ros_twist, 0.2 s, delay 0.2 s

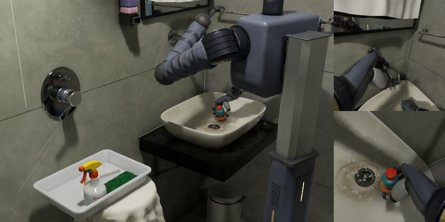R 545 -256 776, -1 3 -100, 96 28 0, 47, tips 15 14 125, 21 77 125, 5 77 125, -13 70 122, -28 73 109. L 573 -138 1213, 22 -64 -74, -97 -3 -26, 20, tips 15 -23 124, 16 -72 126, 6 -43 74, -10 -40 66, -22 -39 59. Base. Camera -911 1148 1622, 75 -54 -38, -58 -81 0

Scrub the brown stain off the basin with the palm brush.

right_twist: {linear: {x: 0.007, y: -0.022, z: -0.002}, angular: {x: 0.52, y: 0.23, z: 0.01}}
right_gripper: {position: 0.033}
right_thumb: {thumb_x: 0.000, thumb_y: 0.000, thumb_z: 0.000}
right_index: {index_x: 0.000, index_y: 0.000, index_z: 0.000}
right_middle: {middle_x: 0.000, middle_y: 0.000, middle_z: 0.000}
right_ring: {ring_x: 0.000, ring_y: 0.000, ring_z: 0.000}
right_little: {little_x: 0.000, little_y: 0.000, little_z: 0.000}
left_twist: {linear: {x: 0.000, y: 0.000, z: 0.000}, angular: {x: 0.00, y: 0.00, z: 0.00}}
left_gripper: {position: 0.019}
left_thumb: {thumb_x: 0.000, thumb_y: 0.000, thumb_z: 0.000}
left_index: {index_x: 0.000, index_y: 0.000, index_z: 0.000}
left_middle: {middle_x: 0.000, middle_y: 0.000, middle_z: 0.000}
left_ring: {ring_x: 0.000, ring_y: 0.000, ring_z: 0.000}
left_little: {little_x: 0.000, little_y: 0.000, little_z: 0.000}
cmd_vel: {linear: {x: 0.000, y: 0.000}, angular: {z: 0.00}}
